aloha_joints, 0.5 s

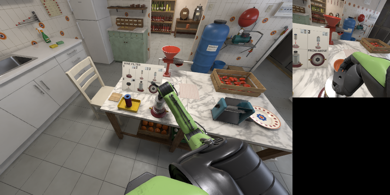R joints 15 28 108 -93 75, 545 -370 1020, 32 12 -94, 37 -93 0, 35, tips 14 22 124, 24 72 125, 6 71 124, -10 42 56. Torso joints 812. Base. Camera 121 -35 1566, 61 -30 -74, -44 -90 0
[0.267, 0.496, 1.886, -1.623, 1.307, 0.36, 0.014, 0.022, 0.124, 0.024, 0.072, 0.125, 0.006, 0.071, 0.124, -0.010, 0.042, 0.056, 0.812, 0.000, 0.000, 0.000]

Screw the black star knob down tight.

[0.347, 0.466, 1.818, -1.675, 1.009, 0.38, 0.014, 0.020, 0.124, 0.024, 0.073, 0.125, 0.006, 0.073, 0.125, -0.010, 0.042, 0.056, 0.812, 0.000, 0.000, 0.000]
